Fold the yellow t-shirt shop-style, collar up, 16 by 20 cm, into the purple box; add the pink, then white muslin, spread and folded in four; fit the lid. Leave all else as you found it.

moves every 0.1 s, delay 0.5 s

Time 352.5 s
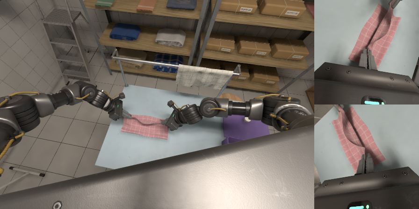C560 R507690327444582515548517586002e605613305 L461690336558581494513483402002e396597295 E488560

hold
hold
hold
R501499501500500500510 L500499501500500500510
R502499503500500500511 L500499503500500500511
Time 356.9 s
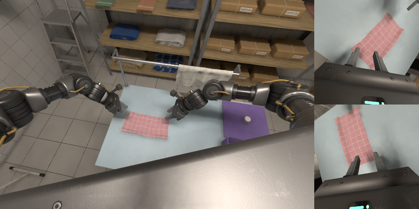C560 R512681335446584503526513596041e606602314 L458681340552585501536479409041e389592295 E488560

R493500500504484497500 L506500490499490503500
R492500500503484497500 L506500490499490503500
R492500500503483497500 L506500490499491504500
R492500500503484497500 L506500490499491504500
R491500500503484498500 L507501490499491504500
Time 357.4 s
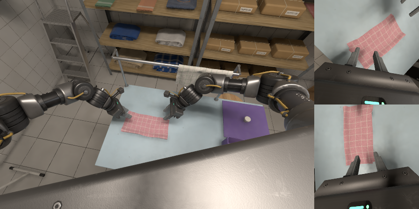C560 R509680335451587494498506600041e598599321 L460681335546588508552480417041e386594291 E488560

R491500501503484498500 L507501490499490503500
R492500501503483497500 L507500491499490503500
R491500501503484497500 L507500491499490504500
R490500501503484497500 L508500491499490504500
R490500501503484498500 L509500491499491504500
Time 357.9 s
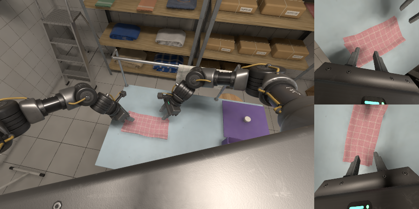C560 R505681335458589485470502596041e589596327 L463681330538591513566483427041e387597290 E488560

R491501501503484498500 L509501492498491504500
R490501501503484498500 L509501492498490504500
R490502501504484497500 L509502493499490503500
R489501502504484497500 L509502493499491503500
R489503502503484497500 L509503492499491504500
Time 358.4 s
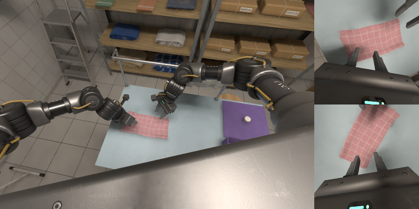C560 R500681335467592479444499583041e577593332 L467681325530594518579486440041e391600290 E488560

R489503503503484497500 L509503492499491504500
R490504502503484497500 L510504493499491504500
R490503502504484497500 L510504493499491504500
R489504502504484498500 L510504493499490504500e522503507
R489505502504484498500 L510505493499491503500
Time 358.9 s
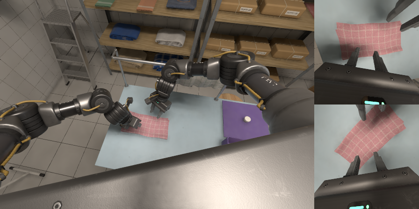C560 R495682336477594476423497564041e563590335 L472682322521596520588490454041e398603292 E488560

R489507502503484497500 L511506494499491503500
R489509503503484497500 L510509493499491504500
R490514503503486498500 L509514494499492503500
R492519502503489498500 L507519495499494502500
R496518501502494499500 L504518497
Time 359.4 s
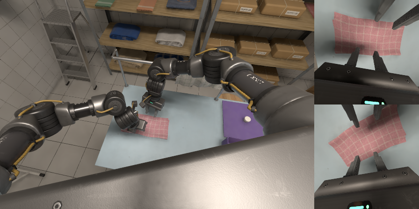C560 R489684337488597477408498540041e548587335 L477684318512597521595495470041e408605295 E488560

R498513500 L501513499500499501500
R500508500 L500508500
R500503500500500500500 L501503500
R501500501
hold
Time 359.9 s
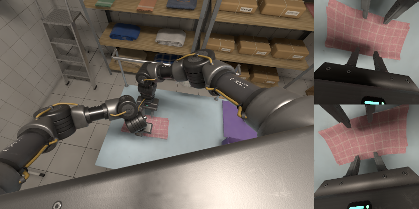C560 R485691338496598480402500519041e533589331 L481691316505598520598499481041e417610294 E488560

hold
R500503499 L500502500
R500508499 L500508501
R500513499 L500513501
R500514499 L500514500
R500512498 L501511500
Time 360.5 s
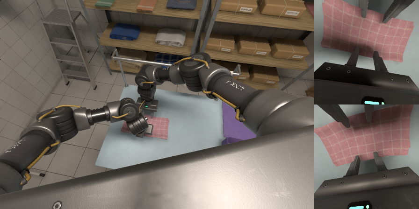C560 R485693338496598480402500519041e532590330 L481693315504598520598500481041e418611293 E488560

R500507499 L501506500500500500497
R500504500 L501502500500500500496
R500504500500500500497 L500501500500500500509
R500503500 L499502501
R500502500 L499503501
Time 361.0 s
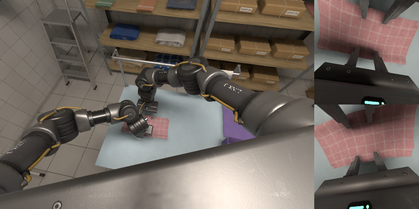C560 R485698338496598480402500519041e530593327 L481698316504598520598500481041e418613291 E488560

L499503501
hold
hold
hold
R500502500500500500503 L499503501500500500490
